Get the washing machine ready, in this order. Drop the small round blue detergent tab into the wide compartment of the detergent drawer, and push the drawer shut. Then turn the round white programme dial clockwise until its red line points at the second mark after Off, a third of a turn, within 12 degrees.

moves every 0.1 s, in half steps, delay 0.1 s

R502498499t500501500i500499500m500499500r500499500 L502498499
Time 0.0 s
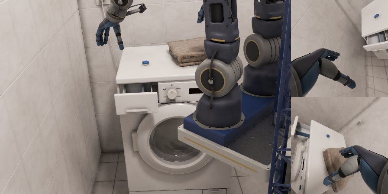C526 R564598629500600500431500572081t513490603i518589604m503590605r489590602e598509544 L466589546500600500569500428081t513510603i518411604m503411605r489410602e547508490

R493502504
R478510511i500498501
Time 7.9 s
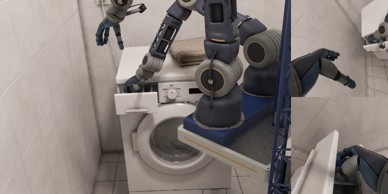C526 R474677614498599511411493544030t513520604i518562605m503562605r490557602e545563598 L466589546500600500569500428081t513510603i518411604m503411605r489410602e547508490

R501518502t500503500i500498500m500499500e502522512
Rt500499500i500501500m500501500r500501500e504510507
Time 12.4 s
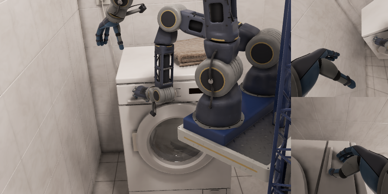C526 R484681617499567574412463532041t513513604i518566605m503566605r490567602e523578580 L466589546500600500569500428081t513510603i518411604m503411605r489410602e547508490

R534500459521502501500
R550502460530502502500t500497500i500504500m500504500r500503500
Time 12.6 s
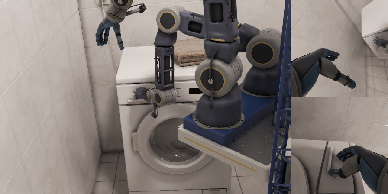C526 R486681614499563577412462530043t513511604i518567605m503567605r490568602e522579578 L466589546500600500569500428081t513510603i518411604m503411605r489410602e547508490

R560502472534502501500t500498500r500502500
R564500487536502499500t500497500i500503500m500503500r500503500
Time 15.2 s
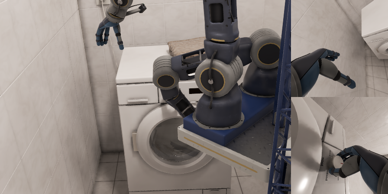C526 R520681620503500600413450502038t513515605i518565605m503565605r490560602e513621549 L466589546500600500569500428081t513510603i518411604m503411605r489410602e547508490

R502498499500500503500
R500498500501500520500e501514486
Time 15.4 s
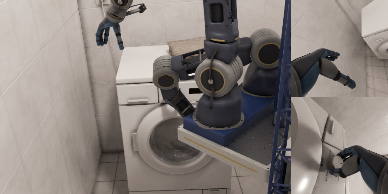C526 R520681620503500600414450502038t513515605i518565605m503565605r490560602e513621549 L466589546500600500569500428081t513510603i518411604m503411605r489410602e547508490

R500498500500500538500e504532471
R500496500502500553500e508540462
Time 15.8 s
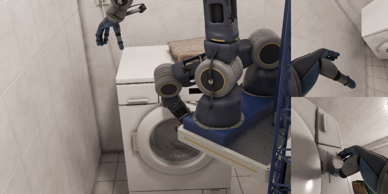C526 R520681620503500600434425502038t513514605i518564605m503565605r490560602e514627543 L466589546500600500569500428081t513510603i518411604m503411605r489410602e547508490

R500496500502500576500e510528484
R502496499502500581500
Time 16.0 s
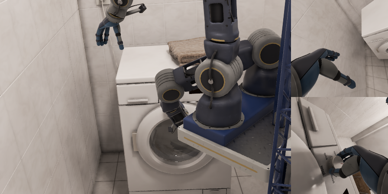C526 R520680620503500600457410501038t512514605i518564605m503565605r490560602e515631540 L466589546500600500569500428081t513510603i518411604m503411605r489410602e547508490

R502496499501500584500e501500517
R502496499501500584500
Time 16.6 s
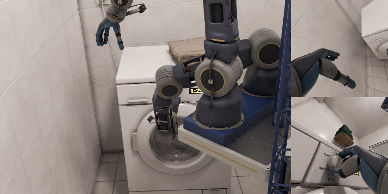C526 R520680620503500600549413499038t512514605i518564605m503565605r490560602e515629546 L466589546500600500569500428081t513510603i518411604m503411605r489410602e547508490

R504496499502500566500
R503496500502500556500
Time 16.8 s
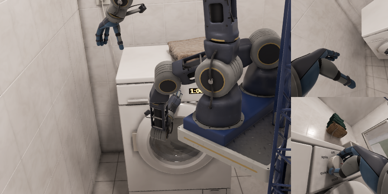C526 R520680620502500600570429498038t513514605i518564605m503565605r490560602e514626548 L466589546500600500569500428081t513510603i518411604m503411605r489410602e547508490

R502498499501500546500
R503498497500500526500
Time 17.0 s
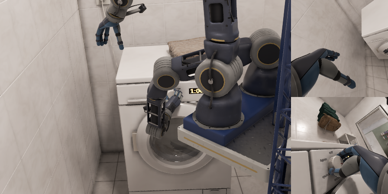C526 R520679620502500600583444498038t512514605i518564605m503565605r490560602e513622549 L466589546500600500569500428081t513510603i518411604m503411605r489410602e547508490

R502498499499500508500
hold
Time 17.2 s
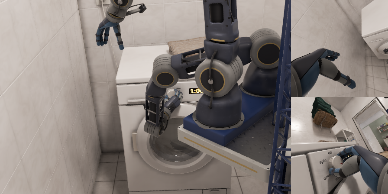C526 R520679620502500600587451498038t512514605i518564605m503565605r490560602e512620550 L466589546500600500569500428081t513510603i518411604m503411605r489410602e547508490

hold
R503498497t501514498i500492499m500495499
R502498496t499500500i500499500m500499500
R502498496t500498500i500502500m500502500r500502500
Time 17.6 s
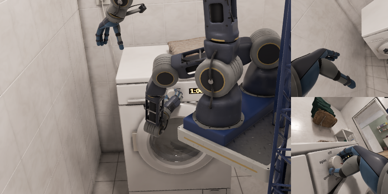C526 R520679620502500600587451498039t513514605i518564606m503565605r490560602e512619550 L466589546500600500569500428081t513510603i518411604m503411605r489410602e547508490

R502498493t500496500i500504500m500505500r500505500
Rt500490500i500511500m500511500r500513500
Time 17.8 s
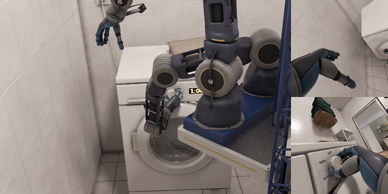C526 R520679619502500600587451498042t512512605i518566606m503567606r490560602e512619550 L466589546500600500569500428081t513510603i518411604m503411605r489410602e547508490

R501498492t500488499i500511500r500513500
R500498482t500492500i500507500m500506500r500511500
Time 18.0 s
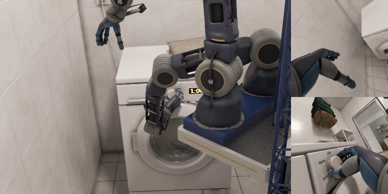C526 R520679619502500600587451498053t512507605i518572606m503573606r490568602e512619549 L466589546500600500569500428081t513510603i518411604m503411605r489410602e547508490

R499496467t500498500r500506500
R498492447t500501500
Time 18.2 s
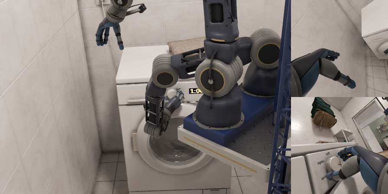C526 R520679616502500600587451498063t512501605i518576606m503576606r490574602e512619548 L466589546500600500569500428081t513510603i518411604m503411605r489410602e547508490

R501486432
R500482425
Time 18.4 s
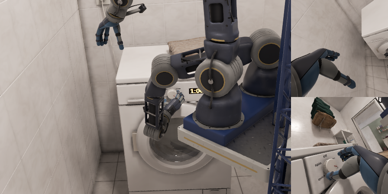C526 R520678610502500600587451498062t512502605i518576606m503576606r490576602e511618545 L466589546500600500569500428081t513510603i518411604m503411605r489410602e547508490

R499478429
R500482446
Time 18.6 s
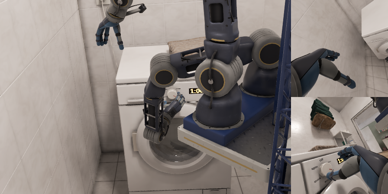C526 R520676601502500600587451498061t512503604i518576606m503576606r490576602e510615540 L466589546500600500569500428081t513510603i518411604m503411605r489410602e547508490

R502488465
R500494482
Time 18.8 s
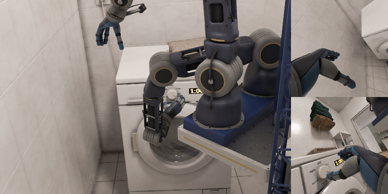C526 R520675596502500600587451498061t512503604i518576606m503576606r490576602e510612537 L466589546500600500569500428081t513510603i518411604m503411605r489410602e547508490

R501496494
hold
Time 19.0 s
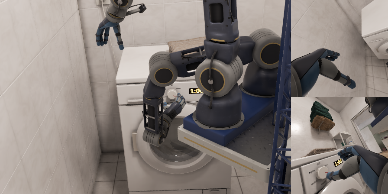C526 R519674595502500600587451498061t512503604i518576606m503576606r490576602e510611535 L466589546500600500569500428081t513510603i518411604m503411605r489410602e547508490

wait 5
R503500500
hold
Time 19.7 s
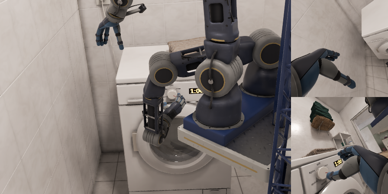C526 R519674595502500600587451498061t512503604i518576606m503576606r490576602e510611535 L466589546500600500569500428081t513510603i518411604m503411605r489410602e547508490

hold
hold
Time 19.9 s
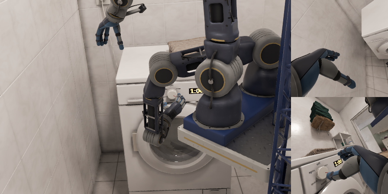C526 R520675595502500600587451498061t512503604i518576606m503576606r490576602e510612535 L466589546500600500569500428081t513510603i518411604m503411605r489410602e547508490

hold
hold
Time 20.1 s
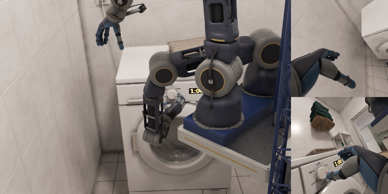C526 R520675595502500600587451498061t512503604i518576606m503576606r490576602e510612536 L466589546500600500569500428081t513510603i518411604m503411605r489410602e547508490

hold
hold
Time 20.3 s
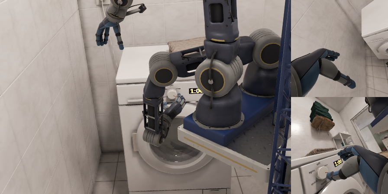C526 R520675595502500600587451498061t512503604i518576606m503576606r490576602e510612536 L466589546500600500569500428081t513510603i518411604m503411605r489410602e547508490

hold
hold
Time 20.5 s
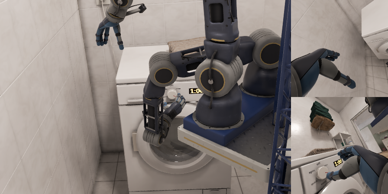C526 R520675595502500600587451498061t512503604i518576606m503576606r490576602e510612536 L466589546500600500569500428081t513510603i518411604m503411605r489410602e547508490

done
